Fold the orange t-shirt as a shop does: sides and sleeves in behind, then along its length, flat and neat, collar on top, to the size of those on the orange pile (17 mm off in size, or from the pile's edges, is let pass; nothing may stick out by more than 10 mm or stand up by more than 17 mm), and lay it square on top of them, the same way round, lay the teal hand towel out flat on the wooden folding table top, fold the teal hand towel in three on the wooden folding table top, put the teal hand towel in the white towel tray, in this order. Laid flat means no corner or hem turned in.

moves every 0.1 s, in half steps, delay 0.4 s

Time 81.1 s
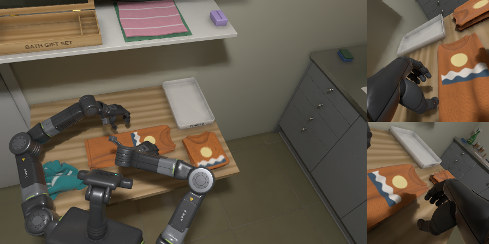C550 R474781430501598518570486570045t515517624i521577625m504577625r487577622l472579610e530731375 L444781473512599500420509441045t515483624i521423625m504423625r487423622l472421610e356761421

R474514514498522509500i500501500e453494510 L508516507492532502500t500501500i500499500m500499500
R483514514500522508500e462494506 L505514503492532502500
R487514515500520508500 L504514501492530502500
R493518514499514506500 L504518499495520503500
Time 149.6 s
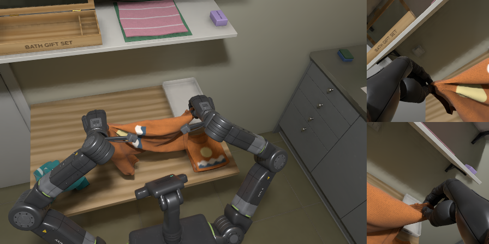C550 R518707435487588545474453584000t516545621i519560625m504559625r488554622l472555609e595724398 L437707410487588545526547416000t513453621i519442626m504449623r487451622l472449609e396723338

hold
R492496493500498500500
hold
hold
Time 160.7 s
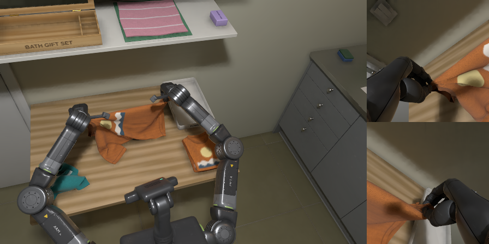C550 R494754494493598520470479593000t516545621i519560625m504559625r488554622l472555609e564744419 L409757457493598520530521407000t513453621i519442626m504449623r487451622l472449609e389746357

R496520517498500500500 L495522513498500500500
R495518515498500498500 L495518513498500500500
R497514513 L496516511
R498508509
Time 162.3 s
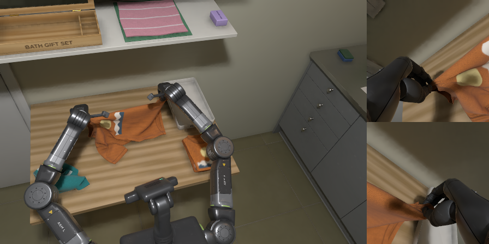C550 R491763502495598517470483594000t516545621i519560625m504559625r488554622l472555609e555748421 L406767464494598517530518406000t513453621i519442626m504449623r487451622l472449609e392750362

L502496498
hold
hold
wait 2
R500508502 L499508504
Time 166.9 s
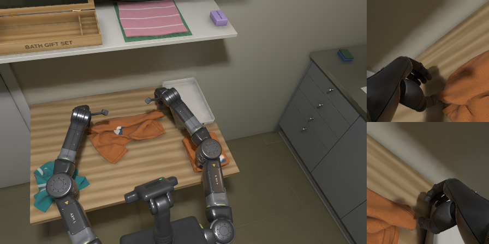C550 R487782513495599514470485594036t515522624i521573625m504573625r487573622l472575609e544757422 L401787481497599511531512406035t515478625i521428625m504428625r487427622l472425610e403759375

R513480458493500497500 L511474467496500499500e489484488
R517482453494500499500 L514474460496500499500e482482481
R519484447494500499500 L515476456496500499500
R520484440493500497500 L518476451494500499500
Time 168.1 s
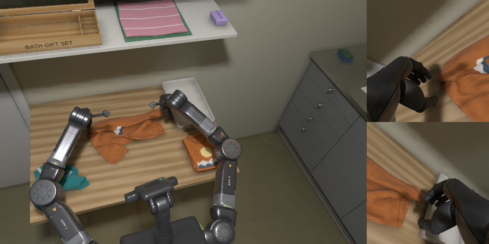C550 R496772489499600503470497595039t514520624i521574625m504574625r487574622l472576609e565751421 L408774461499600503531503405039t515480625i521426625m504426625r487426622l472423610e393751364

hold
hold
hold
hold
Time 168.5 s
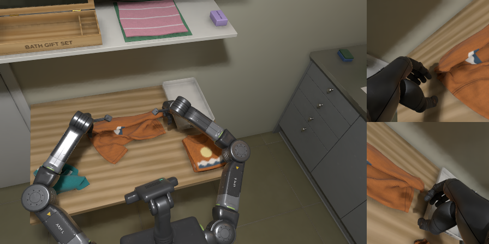C550 R499771478499600501470499595039t514520624i521574625m504574625r487574622l472576609e572751419 L411771453499600501531501405039t515480625i521426625m504426625r487426622l472423610e390749360

R502496498 L502496498
hold
L502496498
hold
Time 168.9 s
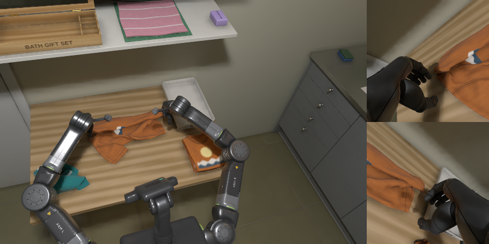C550 R499772479500600500470500595039t514520624i521574625m504574625r487574622l472576609e572751419 L411772453500600500531500405039t515480625i521426625m504426625r487426622l472423610e390749360

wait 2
R491510506t501501500i500499500m500499500r500499500l501499500 L504512501t500499500i500501500m500501500r500501500l500502500
R483524514i499500500 L509528504500502498500t500498500
R474542522t501506499i500498500 L512544508
R473548526t500502500m500499500r500499500l500499500 L512552508i500501500r500501500l500501500
R474556524500498500500t500504500i500498500m500499500 L514556507i500501500m500501500r500501500
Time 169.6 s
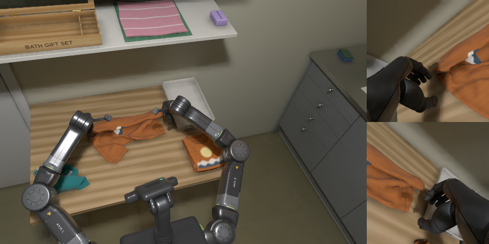C550 R499771479500600500470500595039t514520624i521574625m504574625r487574622l472576609e572751419 L412771453500600500531500405039t515480625i521426625m504426625r487426622l472423610e390749360

R476558522t500499500m500498500r500498500l500499500 L513560505t500499500r500502500l500501500
R481562516i500499500l500499500 L511562504i500501500m500501500e495528503
R488562511 L506564501e494526501
R495562505 L504562499e494526501
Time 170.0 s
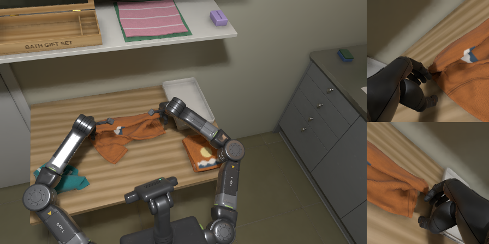C550 R494780483500600499470500595034t515523624i521572625m504573625r487573622l473575609e568754421 L414780455500600500530500405036t515478625i521428625m504427625r487427622l472425610e390753361

R498558498 L502556500
R500552498 L502550498
R500542498 L500538498
R502526500 L500522498
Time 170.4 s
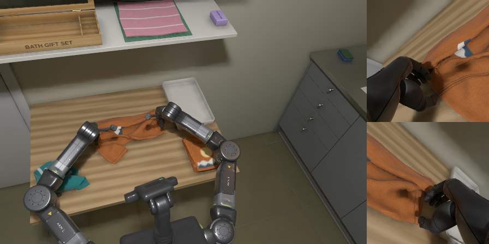C550 R491792487500600499469501595034t515523624i521571625m504571625r487572622l473574609e565759423 L415793456500600500530500405034t515478625i521429625m504428625r487429622l472426610e388758362

hold
R502498498
L502498498
hold
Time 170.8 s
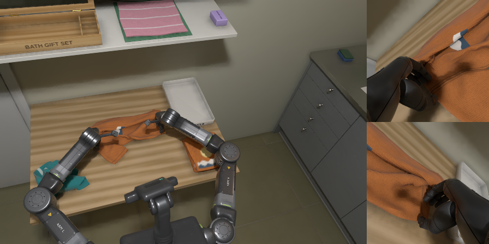C550 R490802487500600500469500595034t515522624i521571625m504571625r487571622l473574609e566764424 L415802456500600500530500405034t515478625i521429625m504428625r487429622l472426610e387763361

hold
hold
R500498498 L500498500
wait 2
R502498500
L502498498
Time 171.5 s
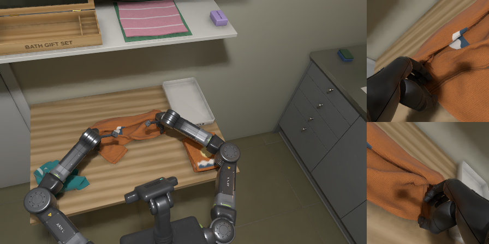C550 R491803487500600500469500595034t515522624i521571625m504571625r487571622l473574609e567765424 L415803456501600500530500405034t515478625i521429625m504428625r487429622l472426610e387763361

hold
R502500498 L502500498
R502504498 L500502498
R502506498 L500506498
R502506498 L500506498
R502506498 L502506498
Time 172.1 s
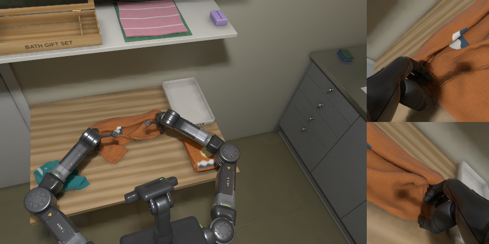C550 R491803487500600500469500595034t515522624i521571625m504571625r487571622l473574609e567765424 L415803456501600500530500405034t515478625i521429625m504428625r487429622l472426610e387763362

R502506498 L502506498
R502506498 L501506496
R502506498 L501506496
R502508498 L502506498
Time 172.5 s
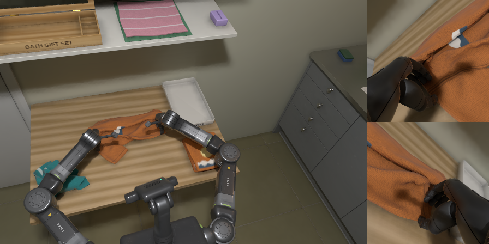C550 R491804487500600500469500595034t515522624i521571625m504571625r487571622l473574609e567765424 L415804456501600500530500405034t515478625i521429625m504428625r487429622l472426610e387764361

R500508498502502500500 L502508498
R502498498500500500500 L502498498
R500496498
Rm500501500 L500498500m501501500
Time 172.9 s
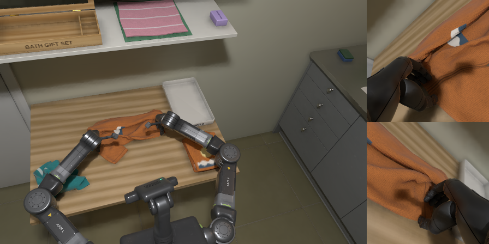C550 R491806487500600500469500595034t515522624i521571625m504571625r487571622l473574609e567766424 L415806456500600500530500405034t515477625i521429625m504429625r487429622l472426610e387765361

hold
hold
Li501500500
hold
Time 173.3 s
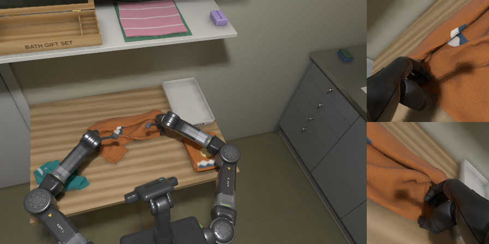C550 R491806487500600500469500595034t515522624i521571625m504571625r487571622l473574609e567766424 L415806456500600500530500405034t515477625i521429625m504429625r487429622l472426610e387765361

R502500498 L500500498m500499500
R502502498 L500502498
hold
R500504500t500502500i500498500m500498500r500498500l500498500 L502504498t500498499i500501500m499501500r500501500l501502500
Rt500505500m500499500r500495500l500494500 Lt501494499i499503500r500506500l501506500
Rt501514497i500493498m500496499r500495500 L502506498t501489498i499505499m500502500
R502506498t502522494i500488497m500494498r500496500l500495500 Lt501485496i499508498m500503499
Rt501515496i500490498r500497500l500497500 Lt500490498r500502500l500503500
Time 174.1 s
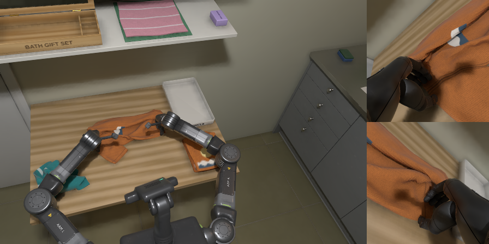C550 R491806487500600500469500595034t515522624i521571625m504572625r487571622l473574609e567766424 L415806456500600500530500405033t515477625i522429625m505429625r487429622l472426610e387765361

Rt500503499i500496500m500497500r500497500l500497500 Lt500498500i500502500m500501500
Rt499495502i500501501r500496500l500497500 L500504498t500504502r500502500l500502500
R502504498t499493503i500502501m500500501l500497500 Lt500505502i500499501m500500501l500502500
Rt499493502i500502501r500497500l500497500 L500506498t499505501r500502500l500502500
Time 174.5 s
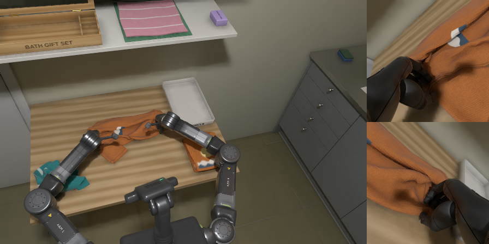C550 R491807487499600500469500595015t516536621i521564624m504567624r487566622l472568609e567767424 L415806456500600500530500405019t516467622i521434624m504432624r487434622l473431610e387765361

R502506498t499495502m500500501 Lr500502500l500502500
Rt500496501 Lt500503501m500500501
Rt500496501i500503501m500501501r500501500l500501500 Lt500503501i501498501r500499500l500499500
Rt500494501i500505501m500502500r500505500l500505500 Lt500504501i501497501r500496500l500496500
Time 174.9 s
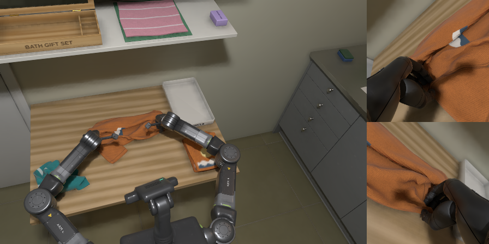C550 R491807487499600500469500595011t516537622i521561623m504564624r487562622l472564609e567767424 L415806456500600500530500405016t516466623i521436624m504433624r487436622l473434610e387765361

Rt500493502i500506502m500503501r500507500l500507500 Lt500505501i500496501m500499501r500494500l500494500
Ri500506502m500503501r500506500l500506500 Lt500505501i500496501
Rt500493501i500506501m500503501 Lt500505501i500496501m500498501
Rt500496501i500504501m500501501r500500499l500500499 Lt500503501i500498501m500500501r500501500l500501500
R500506498i500504501r500499500l500499500 L500506498
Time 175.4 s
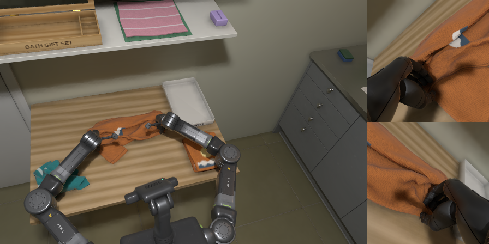C550 R491806487499600500469499595016t515532623i521562624m504565625r487562622l472564610e567767424 L415806456500600501530500405019t515469624i521436625m504434625r487436622l473434610e387765361

Rt500500501i500501501m500498500r500497500l500497500 Lt500499500i500500501m500502500r500503500l500503500
Rt500505499i500499500r500494500l500494500 Lt500495499i500502500m500501500r500506500l500506500
R502506498t501513497i500494499m500496499 Lt501487497i500505499m500503499
Rt502519494i500491497m500495498r500496500 Lt502483495i500508497m500504498r500504500l500504500
R502504498t501516494i500491497m500495498l500498500 L501504496t501486496i500508498m500504499r500502500
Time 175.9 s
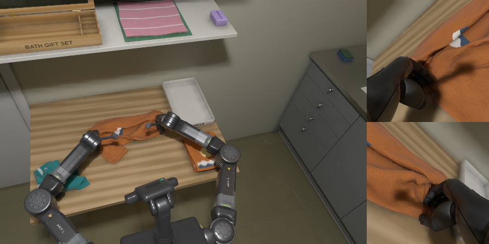C550 R491806487499600500469500595023t515528624i521565625m504567625r487567621l472569609e567767424 L415806456500600501530500405023t515472624i521435625m504434625r487433622l473431610e387765362

Rt501510497m500496499r500498500l500498500 Lt501491497m500503500r500502500l500502500
R502502498t501508497i500495499 L501502496t501492497i500506499m500503500
Rt502513495i500492498m501496499 Lt501490496i500508498m500504500r500502500l500502500
R502504498t501512495m501496499r500498500l500498500 L500506498t501492497i499507498r500502500l500502500
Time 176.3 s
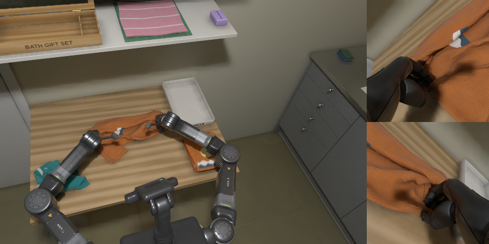C550 R491806487499600500469500595007t516540622i521560624m504563624r487561622l472563609e567767424 L415806456501600500530500405008t516461622i521439624m504437624r487439622l472437610e387765361

Rt501510496i500493498r500498500 Lt500495499i499505499m500502500r500503500l500503500
R502506498t500507498i499494499r500498500l501498500 Lt500498500i500504499m500501500
Rt500503499i499496499m500498500 Lt500501501i500502500r500502500l500502500
R502508498t500501500i500497500m500499500r500499500l500498500 Lt500503501r500502500
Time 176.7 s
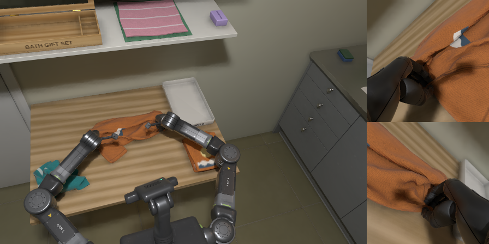C550 R491807487500600500469500595001t516544621i521559624m504560624r487559622l472561609e567767424 L415806456500600500530500405000t516456620i521442624m504441624r487441622l472439610e386765361

R502508498t500499500i500498500r500498500 L502508498t500504501i500501500m500500501l500501500
Lt500503501m500499501
Rt500502500i500498500 Lt500503501i500499500r500499500l500499500
R502508498t500505499i500496499m500498500 Lt499504502i500500501m500500501r500496500l500497500
Rt501514495i500492497m500496499 Lt500499500i500501500r500501500l500501500
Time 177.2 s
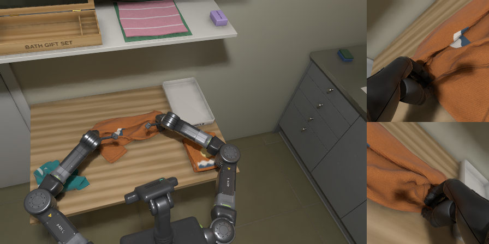C550 R491806487499600500469499595001t516543622i520559624m504559624r487557622l473559609e567767424 L415806456501600501530500405000t516457622i521442625m504442624r487444622l472442610e387765361

Rt502517492i499490496m500494498l500499500 Lt501491497i500505498m500502499
Rt501515494i499491497m500495498r500499500 L500508498t501487495i500507497m500504498r500504500l500504500
R502506498t501516492i499489496m500495498 L500506498t501488495
R502506498500502498500t502520490i500487495m500494497 Lt502481491i499511496m500505498
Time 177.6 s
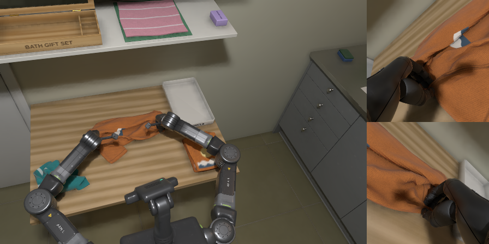C550 R491806487499600501469499595001t516542622i521558624m504559624r487555622l472558609e567767424 L415806456500600501530501405005t515462624i521443625m504442625r487443622l472441610e387765361

Rt503521490i500486495l500499500 Lt503478489i499512495m500506498
Rt503522489m500493497 Lt503477489i499513495
Ri499486495r500499500
R502506498i499485495 L502506498t503477489
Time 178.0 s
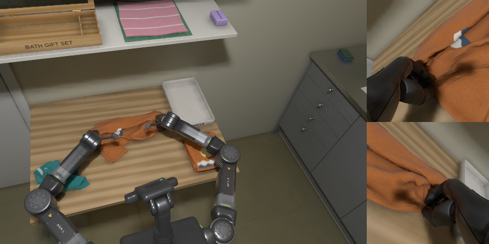C550 R490806487499600500469499595000t516543622i520558624m504558624r487555622l472557609e567767424 L415806456501600500530500405000t516458622i521444624m504444624r487447622l472445610e387766361

Lt503476489i499514495m501506498
Rt503523489m501493498r500499500l501499500
Ri499485494 Lt503476488i499515494r500501500l501501500
Rt503524488r500499500 L500508498t503475488m500507497
Ri500484494m500492497r500499500l500499500 Lr500502500l500501500
hold
Rr500499500l500499500 L502508498i498516494m501508497l500501500
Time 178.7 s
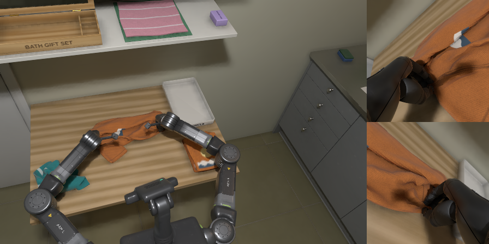C550 R491806487500600501470499595000t516543622i521557625m504556624r488553622l472555609e567767424 L415806456501600500530500405000t515457623i521444625m504444624r487447622l472445610e387765361

Rt502525488l500499500
hold
Ri497484493r500499500l500499500 Lt504474487l500501500
Rt502525487i497483493m501493496 Li499517493r500501500
hold
